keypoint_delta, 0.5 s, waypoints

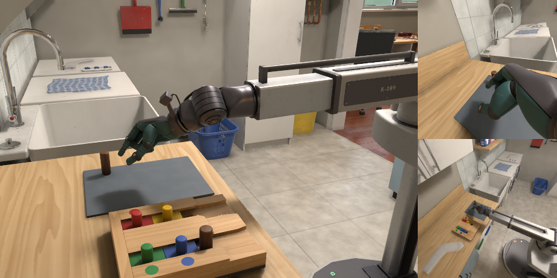R -191 354 767, -62 68 -40, -55 -1 84, 19, tips 15 21 122, 15 74 123, 6 36 87, -8 31 78, -18 32 70. Base. Camera 1339, 0 38 93, 100 0 0

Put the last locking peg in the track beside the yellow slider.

R424514593491500511499500506t500500500i500500500m500500500r500500499l500500500 B500500500
